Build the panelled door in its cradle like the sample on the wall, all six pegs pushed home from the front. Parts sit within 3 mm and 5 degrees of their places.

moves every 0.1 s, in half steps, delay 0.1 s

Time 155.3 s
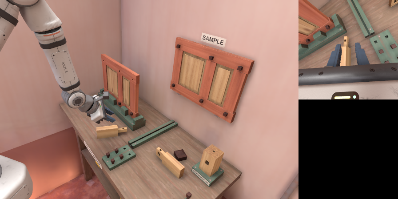C532 R464637428550573546532534412030e420505380

R516538456466476509500
R516552459466476509500
R513564462469476509500
R512574464470476511500
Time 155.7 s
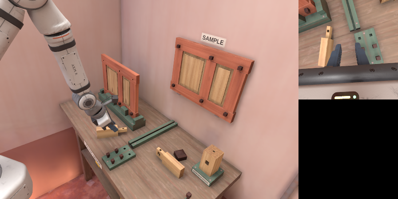C532 R467645419539586535545515412030e426506377

R509580467472476510500
R506578472476478509500
R501562482485486507500
R501542492493492503500
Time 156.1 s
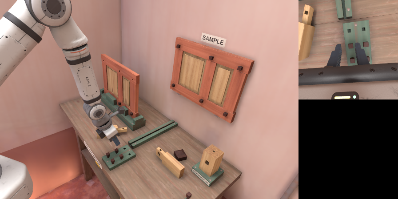C532 R469662412526594522560501420030e436516381

R499520496
hold
hold
R500506500
